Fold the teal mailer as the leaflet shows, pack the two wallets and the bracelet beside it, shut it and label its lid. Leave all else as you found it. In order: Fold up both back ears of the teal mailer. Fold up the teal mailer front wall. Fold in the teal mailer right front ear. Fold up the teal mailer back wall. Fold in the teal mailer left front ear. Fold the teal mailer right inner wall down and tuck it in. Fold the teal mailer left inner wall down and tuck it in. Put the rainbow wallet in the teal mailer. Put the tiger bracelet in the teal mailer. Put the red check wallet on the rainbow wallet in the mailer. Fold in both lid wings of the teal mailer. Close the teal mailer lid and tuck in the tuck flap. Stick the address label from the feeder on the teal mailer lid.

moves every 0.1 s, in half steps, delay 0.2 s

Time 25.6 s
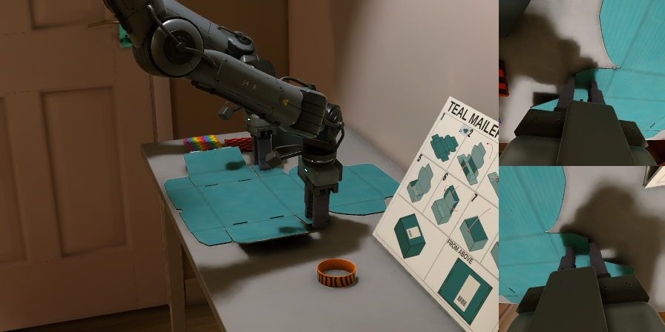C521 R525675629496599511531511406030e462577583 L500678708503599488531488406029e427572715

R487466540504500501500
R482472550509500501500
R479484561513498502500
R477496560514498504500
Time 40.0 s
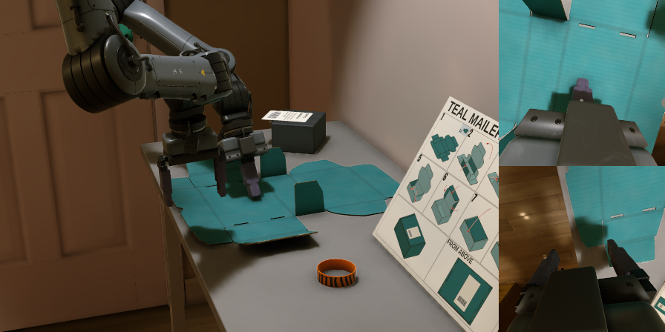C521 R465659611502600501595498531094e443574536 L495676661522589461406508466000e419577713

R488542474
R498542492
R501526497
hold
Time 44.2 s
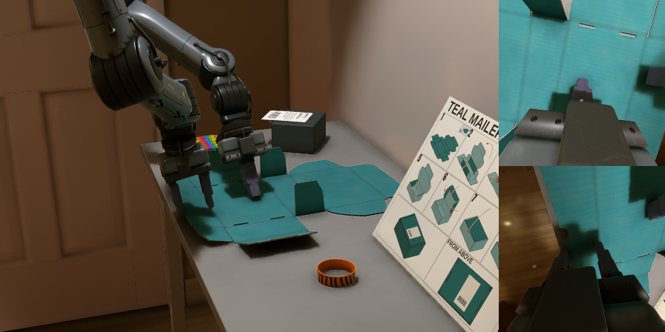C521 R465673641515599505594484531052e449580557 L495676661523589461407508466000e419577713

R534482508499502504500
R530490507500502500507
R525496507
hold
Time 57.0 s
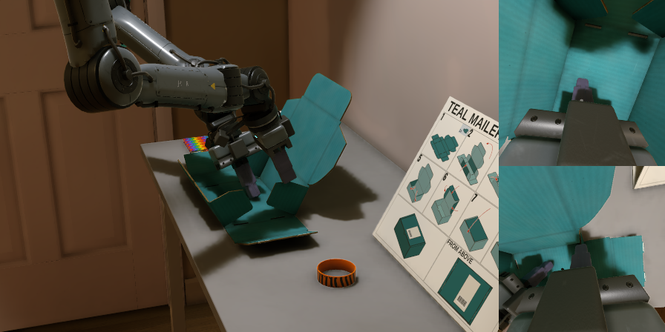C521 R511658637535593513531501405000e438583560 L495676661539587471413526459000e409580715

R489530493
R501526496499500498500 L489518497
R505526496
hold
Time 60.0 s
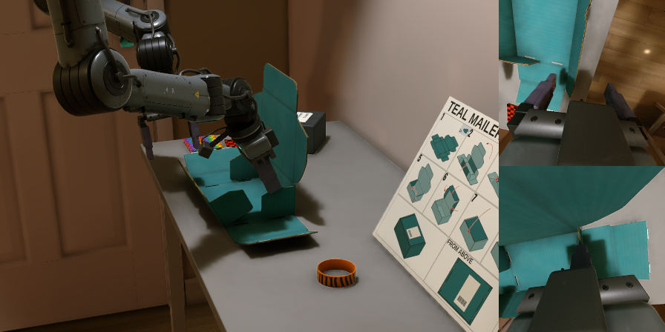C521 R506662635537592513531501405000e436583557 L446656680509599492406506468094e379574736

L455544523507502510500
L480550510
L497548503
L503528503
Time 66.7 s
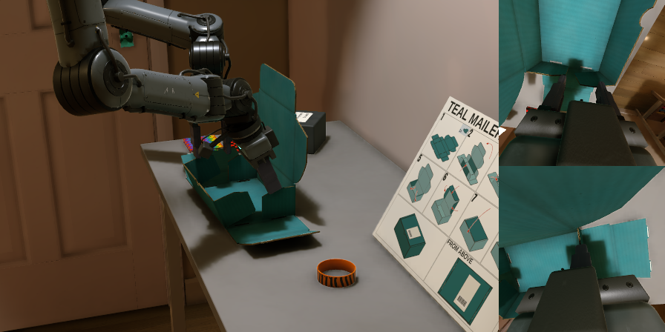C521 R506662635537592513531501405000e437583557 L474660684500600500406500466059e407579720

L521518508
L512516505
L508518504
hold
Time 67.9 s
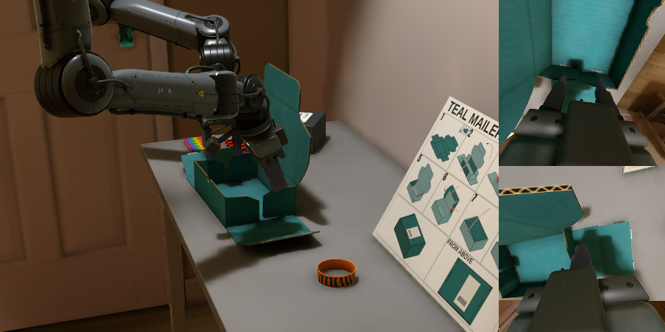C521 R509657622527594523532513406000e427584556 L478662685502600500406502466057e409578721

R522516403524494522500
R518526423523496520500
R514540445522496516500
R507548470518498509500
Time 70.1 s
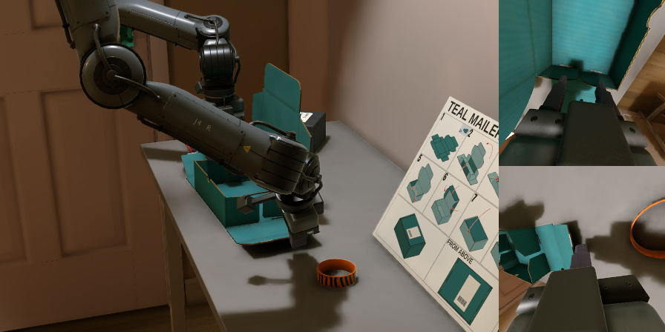C521 R515675598504586551530547417000e445581556 L478662685502600500406502467057e409578721

R492482521
R490482528
R490484537
R490486541
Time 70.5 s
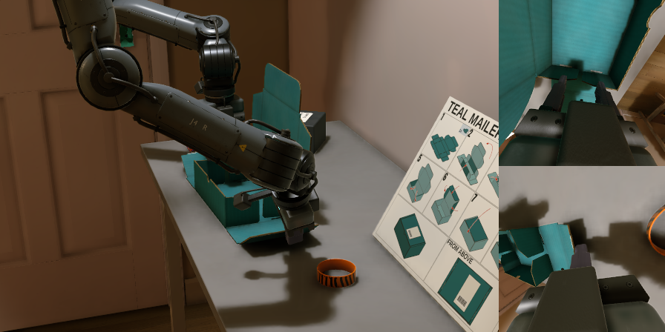C521 R513672602504586550530547417000e442582558 L478662685502600500406502466057e409578721

R488488542
R489484537
R487478540500498500540
R489472539496500495540
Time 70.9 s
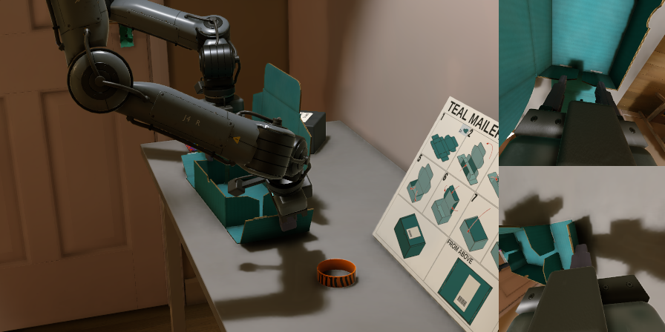C521 R511669610505586550529547417000e438583560 L478662685502600500406502466057e409578721

R491468538492504488540
R494462540488506481540
R495460539482506476540
R496464541479506473528
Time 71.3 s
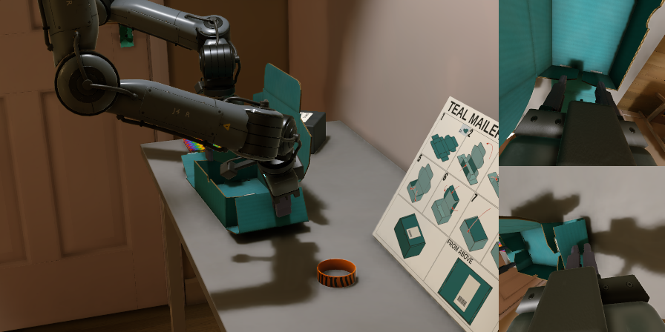C521 R508663618510588546531541414024e428585562 L478662685502600500406502466057e409578721

R495470544480508469500
R495480544481506466500
R495488539483504466500
R496494535485504465500
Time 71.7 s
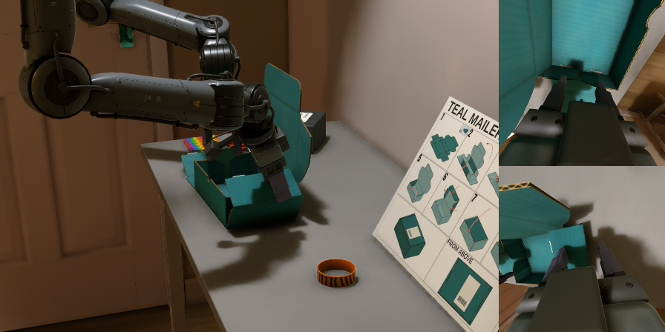C521 R507655627531590531533521408059e420584557 L478662685502600500406502467057e409578721

R496498526487504471500
R498502513490502482500
hold
hold
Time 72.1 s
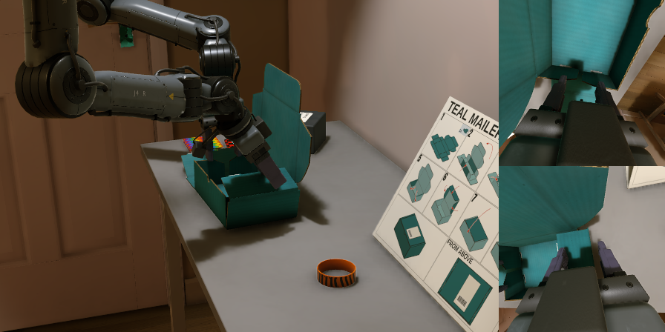C521 R505654634551583521534504406060e425583554 L478662685502600500406502467057e409578721

R503500501
R503502503
R502510512501500496500
R498520521500500492500
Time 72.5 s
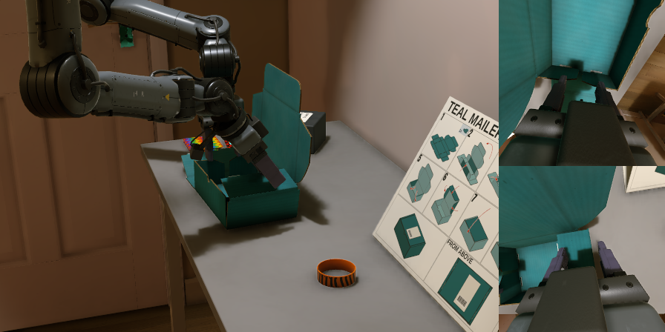C521 R505655634552583520534502406060e425583554 L478662685502600500406502467057e409578721

R496530522
R499536517499500496460
R499538511499500498460
R500534508500500500460
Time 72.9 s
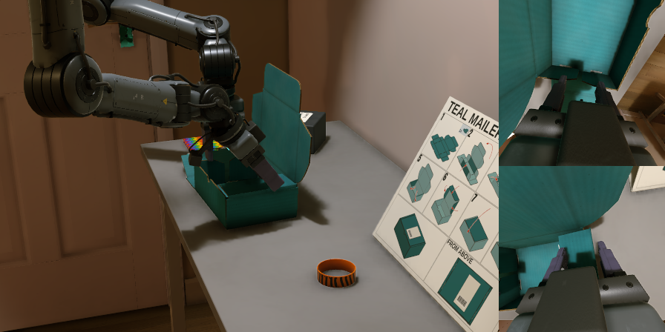C521 R504659638555581520534501406060e426584559 L478662685502600500406502467057e409578721

R501530504500500500460
R497532503
R493538504
R493544504
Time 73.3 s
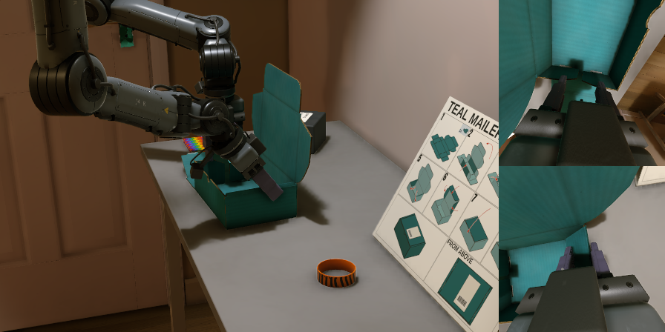C521 R506665636557580519533499406024e426584561 L479662684502600499406502466057e409578721

R496550499 L496514514
R498554494 L498510513
R497548490 L497508511
R498544486495500504490 L499504509
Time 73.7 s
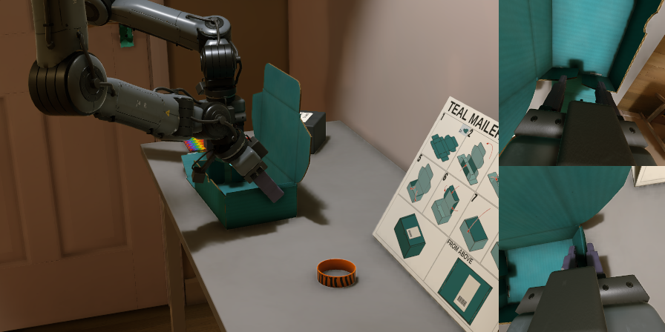C521 R506666636556580522534501406021e426584560 L479662684502600499406501467057e410578720

R496540487494502502490
R496540487
R496544489492502502500
R496550489492502502491
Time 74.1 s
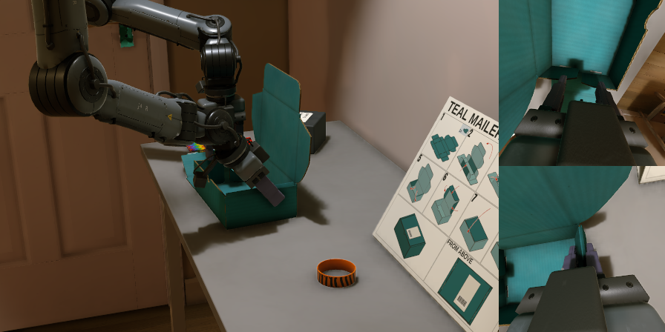C521 R506668636556579524535503406019e426584559 L478662685501600499406501467058e410578720

R494554487492502502491
R489558487490502503500
R489558485486502502500
R486556483484502501504
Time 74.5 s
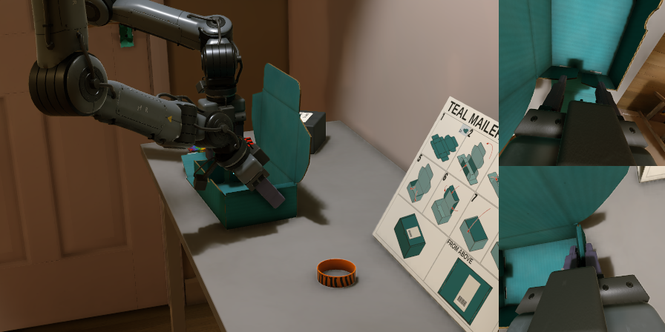C521 R507669636556579525535504407017e426584560 L478662685500600499406500467057e410578720

R486554481481504500500
R486552481477502499510
R485546479475500501504
R486542481477500501500
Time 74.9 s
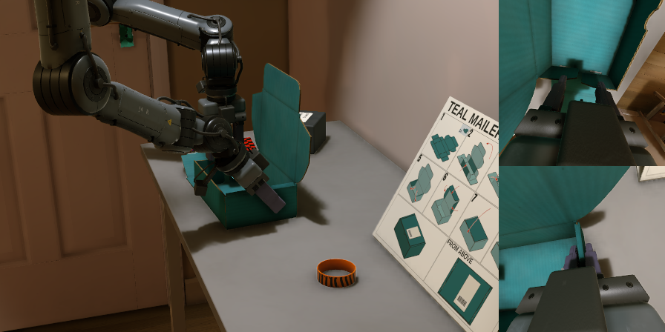C521 R507672635559578519534498406016e427585563 L479662685500600499406500467057e410578720

R491530484485502498500
hold
hold
hold
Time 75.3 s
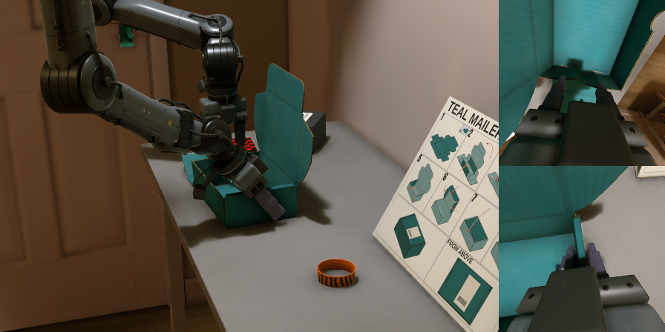C521 R506675634557581512535489407023e429585566 L479662685501600500406501467059e410578720

R492522488496502495500
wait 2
R495512491503502497492
R496502495511502501500
R499490498515500502500 L496508499
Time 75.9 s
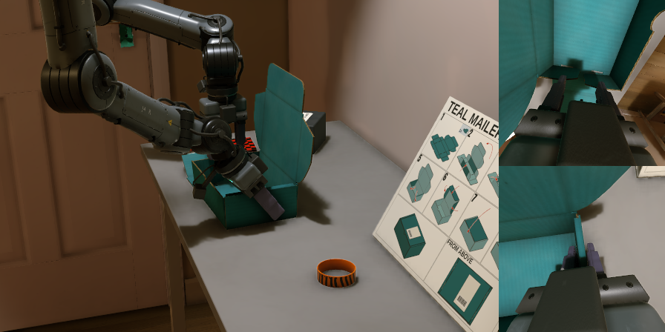C521 R506675634557581512535489407022e429585566 L479662685501600500406501467059e410578720

R502482499516500499493
R502484499510500499497
hold
R503498495501500497500
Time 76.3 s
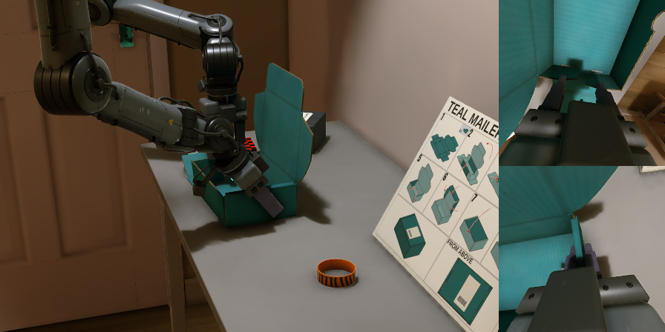C521 R506672635555581519534500406014e427585562 L479661686501600500406501466059e411578720

hold
R501504496
R501508496502500499493
R501506497502500499493
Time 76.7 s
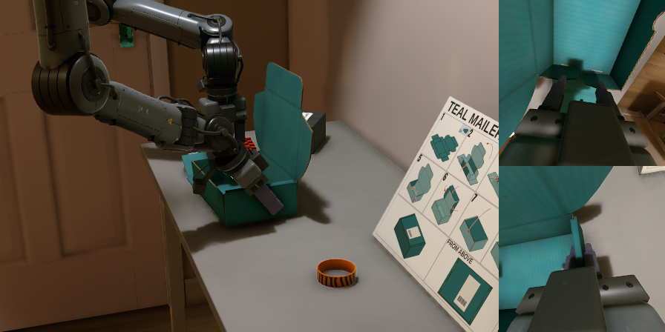C521 R506672635555581520534500406014e427585562 L479661685501600500406501466059e411578720

R501502497502498499493
R501504497
R499506498
R497508499
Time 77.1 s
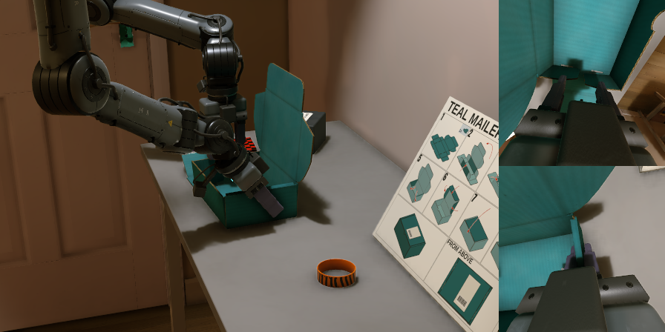C521 R506673635555581520534500406013e427585563 L479661685501600500406501466059e411578720

R495514497
R494518495497498497500
R494522494492498496509
R493526492490500495500
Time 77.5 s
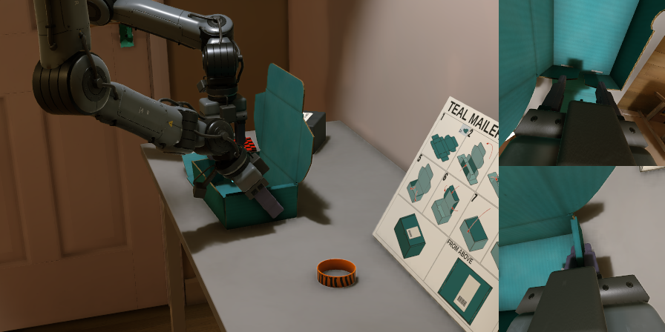C521 R506674634555581520534500406013e427585563 L479662685501600500406501466059e411578720

R493528490486500494510e512504517
R493528490481500493507
R493524490482500491500
hold
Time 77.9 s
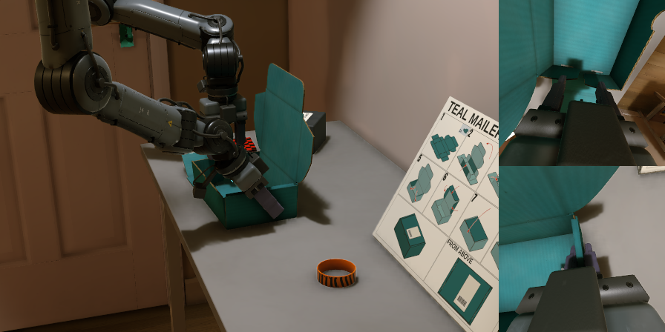C521 R506675634556582515534494406023e429585565 L479662685501600500406501466058e411578720

hold
hold
R493520492496504493500
hold
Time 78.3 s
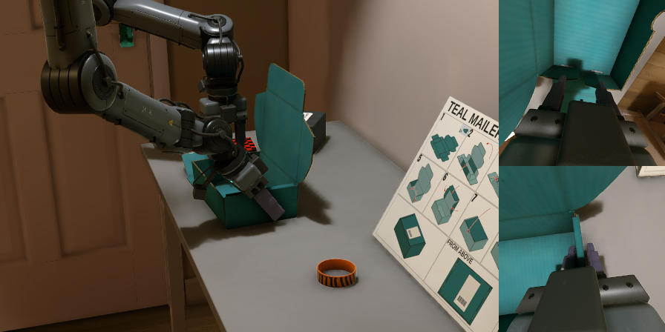C521 R506675634557582512536489407022e429585565 L479662685501600500406501466058e410578720

hold
R493524490496504493496
R493528490
R490532488
R489534487
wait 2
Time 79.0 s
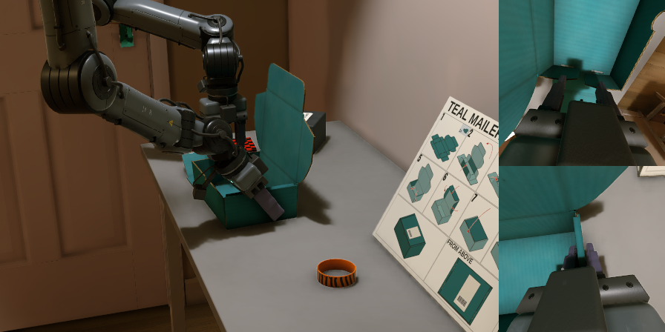C521 R506675634556582513536490407019e429585565 L479662685501600500406501466058e410578720

R489534487
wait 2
R495522489500506494500
R498510492505506496500
R501498496510506497500
R503490497511504496500
R504488499
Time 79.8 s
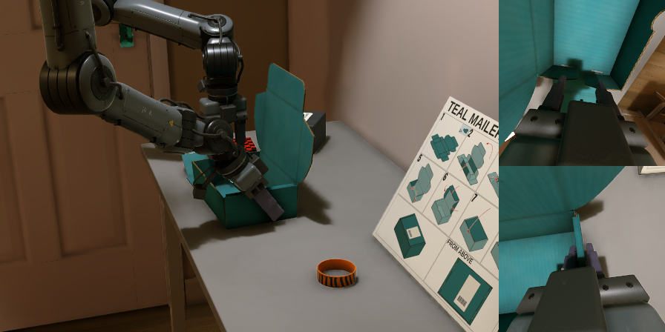C521 R506675634555582515535493407018e428585564 L479662685501600500406501466059e411578720

R503490497
hold
hold
R501500497
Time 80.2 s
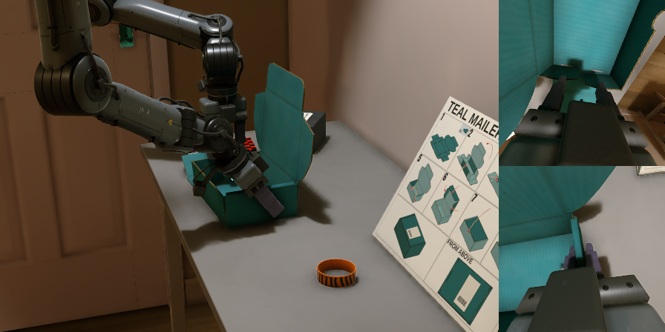C521 R506673634556581517534497406018e427585562 L479661685501600500406501466059e411578720

R501500497500500500497
hold
hold
R501500497500500500497
R501500497500500500497
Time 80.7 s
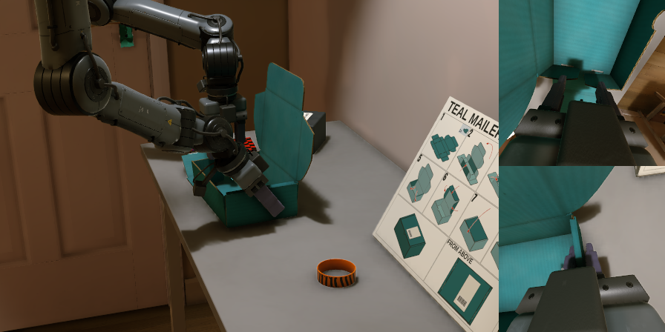C521 R506672634556581517534497406016e427585562 L479661685501600500406501466059e411578720

hold
R501500496500500500497
hold
R501500496499500498497
hold
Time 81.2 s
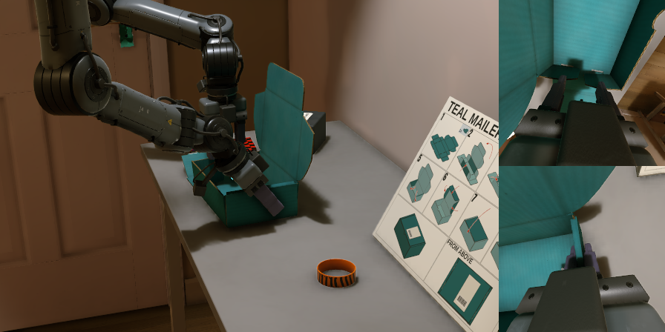C521 R506672634556581518534497406013e427585562 L479661685501600500406501466059e411578720

hold
R501502496500502500493
R501506496503502501493
R501506496504500501494
R501504496504500501500
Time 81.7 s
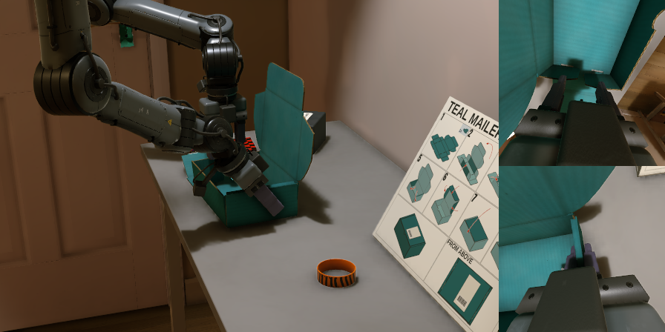C521 R506673634556581519534499406013e427585562 L479661685501600500406501466059e411578720

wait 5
L496512499
L494516500
L494520500
R503498495 L492522500
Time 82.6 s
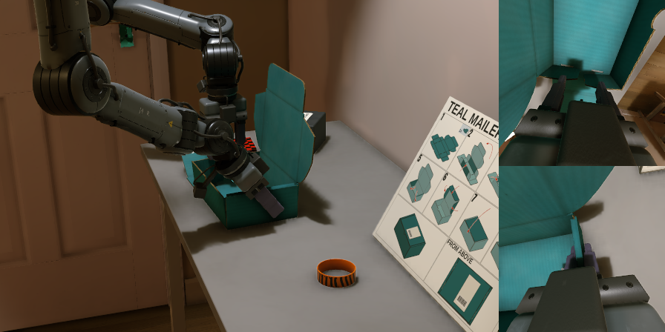C521 R506673634555581520534500406013e427585562 L479662685501600500406501466059e411578720

R504498492507500502500
R505496490512500505500
R505496490512500505500 L492522500
hold
R503496491502500499500
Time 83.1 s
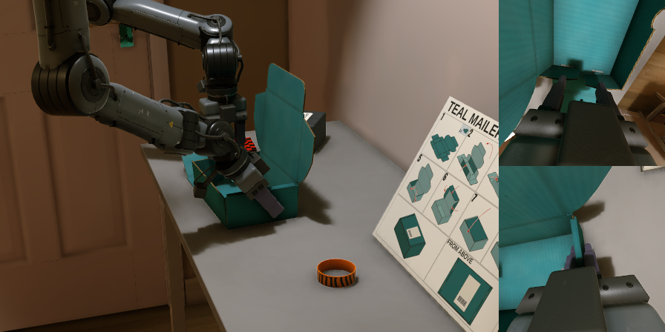C521 R506673635554581523534504406013e427585561 L479662685501600499406501466058e411578720

R503498491497500499500
R503498491497500499500
hold
hold
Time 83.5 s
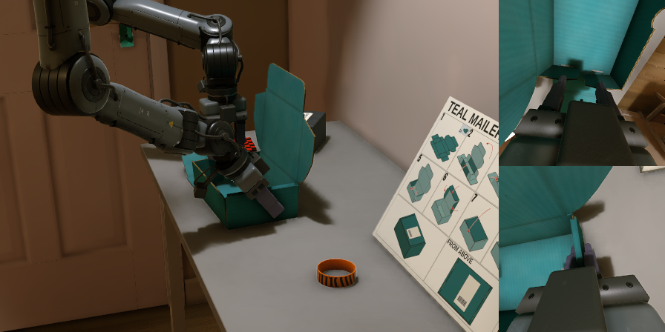C521 R506673635555581521534501406013e427585562 L479662685501600499406501466058e411578720

R502498493500500500510
R503496495500500500504
R501496497500498500500
R502496499
R498500501498500501500
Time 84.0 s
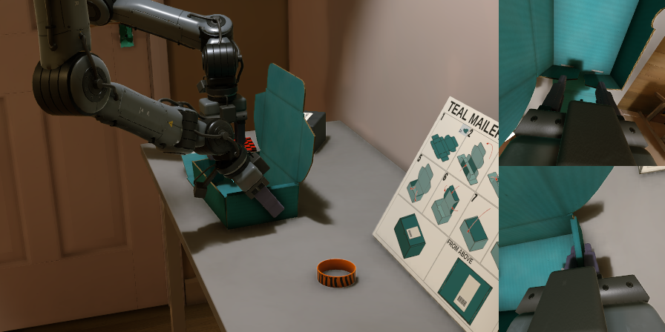C521 R507673634556581520534500406020e427585562 L479662685501600499406501466057e411578720

hold
R499500498500500500500
L492522500501500504489
hold
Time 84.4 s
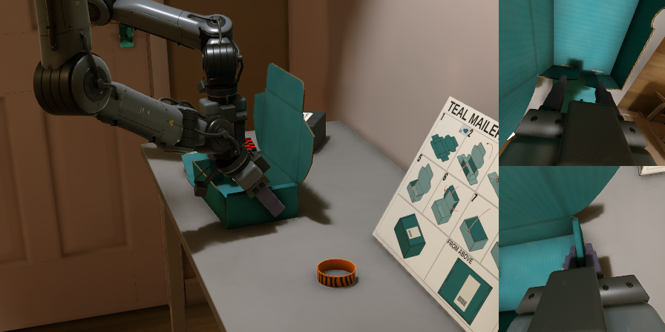C521 R507673635556581520534499406017e427585562 L479662685501600500406501466057e410578720

hold
L491524499
L491522499
hold
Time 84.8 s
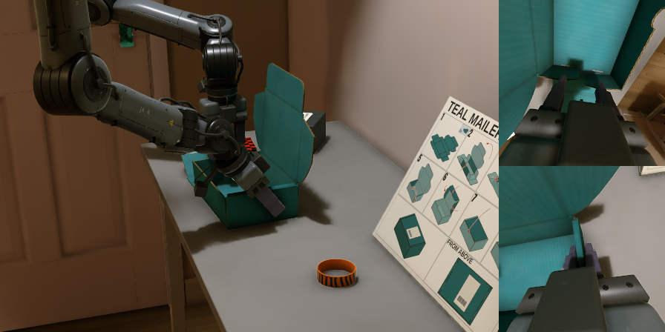C521 R507673635556581520534500406017e427585562 L479662685501600500406501466046e411578720

hold
hold
hold
L494518500
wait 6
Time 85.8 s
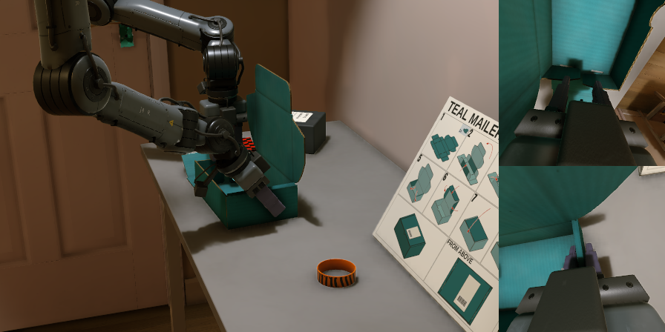C521 R507673635556581520534500406017e427585562 L479663685500600500406500467045e411578719

R499500498500500500491
hold
hold
hold
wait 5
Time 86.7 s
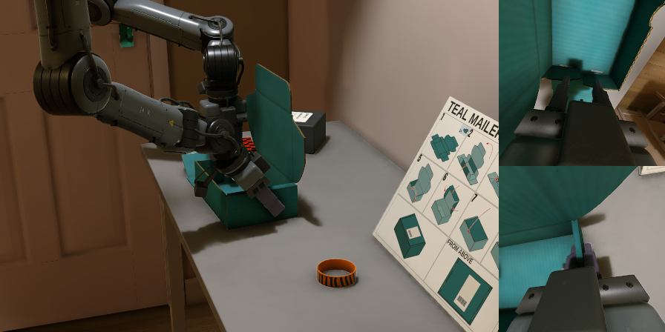C521 R507673635556581520534500406013e427585562 L479663685500600500406500467045e411578719

hold
R497500499
R495500497
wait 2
R497504497500500500506
R497510497
R495514497
R492518496497500499500
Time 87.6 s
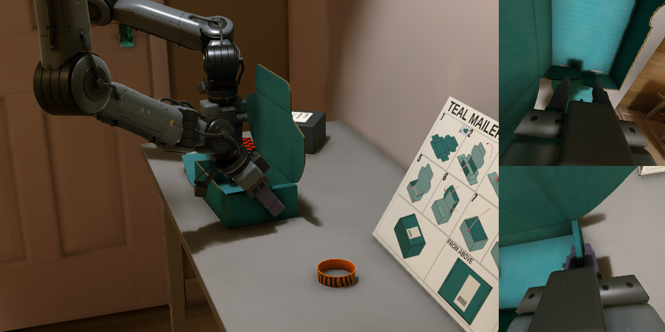C521 R507673635556581520534500406013e427585562 L479663685500600500406500467045e411578719

R491524492493500498500
R489526493491500499508
R489528491489500497500
R488528489486500496510
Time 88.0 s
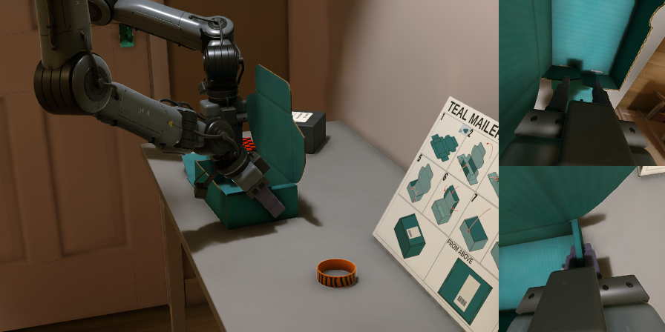C521 R507674634556581519534498406014e427585563 L479663685500600500406500467045e411578719

R488528489486502494504
R489524491487502492500
R489524493491500492500
hold
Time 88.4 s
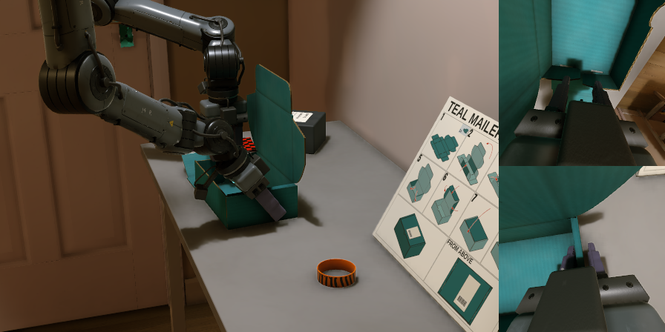C521 R507675633557581512534489407024e429585566 L479663685500600500406500467045e411578719

R488522495
hold
L492518500
hold
